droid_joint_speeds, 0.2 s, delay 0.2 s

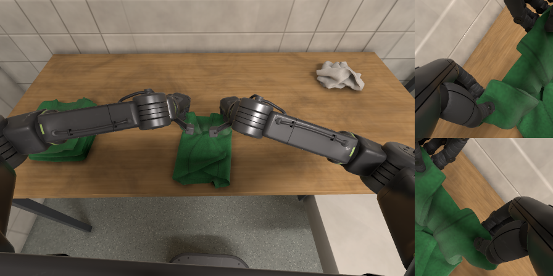R joints 56 32 -73 117 20 -79 62, 515 -30 949, 20 1 -98, 94 27 19, 0, tips 15 40 101, 18 54 106, 4 52 105, -10 46 102, -24 47 92. L joints 66 44 -82 120 26 -70 65, 521 96 948, 20 2 -98, -94 28 -18, 1, tips 14 -37 102, 13 -52 106, 4 -49 105, -11 -45 103, -23 -45 92. Torso joints 750. Base. Head 3 55. Camera 126 4 1409, 57 3 -82, 5 -100 0

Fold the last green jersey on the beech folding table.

[-0.06, 0.01, -0.04, 0.08, -0.12, -0.02, 0.06, 1.00, 0.000, 0.000, 0.000, 0.000, 0.000, 0.000, 0.000, 0.000, 0.000, 0.000, 0.000, 0.000, 0.000, 0.000, 0.000, -0.07, 0.05, -0.02, 0.11, -0.14, -0.02, 0.07, 1.00, 0.000, 0.000, 0.000, 0.000, 0.000, 0.000, 0.000, 0.000, 0.000, 0.000, 0.000, 0.000, 0.000, 0.000, 0.000, 0.000, 0.000, 0.000, 0.00, 0.00, 0.00]
